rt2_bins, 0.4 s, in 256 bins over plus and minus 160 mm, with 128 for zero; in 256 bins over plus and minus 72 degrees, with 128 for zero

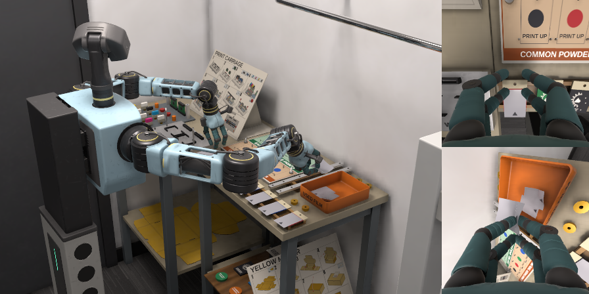R 625 -304 122, 69 14 -71, -70 -14 -70, 0, tips 18 -5 131, 19 8 132, -19 5 133, -19 -4 133. L 568 165 43, 17 -2 -99, -8 -100 0, 19, tips 19 18 131, 19 -18 131, -19 -18 131, -19 18 131. Base. Camera -569 -1525 1018, 51 74 -44, 82 -57 -2

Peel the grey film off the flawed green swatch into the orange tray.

0 151 118 98 128 127 128 255 129 127 129 128 128 128 128 128 128 128 128 128 128 128 128 128 128 128 212 128 128 128 128 128 128 128 128 128 128 128 128 128 128 128
